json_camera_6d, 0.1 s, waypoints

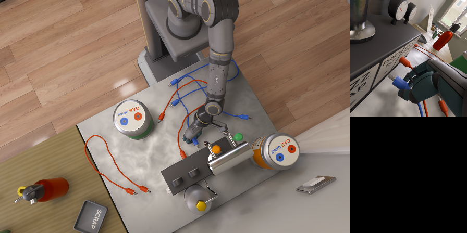R 73 91 1080, 11 37 92, -85 51 -10, 12, tips 13 25 104, 18 52 105, 3 47 105. Base. Camera 1146, 0 -17 -99
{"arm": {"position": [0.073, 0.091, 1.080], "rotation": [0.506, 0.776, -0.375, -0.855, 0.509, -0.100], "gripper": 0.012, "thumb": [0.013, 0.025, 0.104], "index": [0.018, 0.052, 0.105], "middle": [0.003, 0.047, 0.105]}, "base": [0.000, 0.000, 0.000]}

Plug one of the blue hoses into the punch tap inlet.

{"arm": {"position": [0.073, 0.092, 1.084], "rotation": [0.508, 0.774, -0.378, -0.854, 0.510, -0.103], "gripper": 0.000, "thumb": [0.014, 0.036, 0.101], "index": [0.018, 0.045, 0.103], "middle": [0.003, 0.043, 0.103]}, "base": [0.000, 0.001, -0.001]}
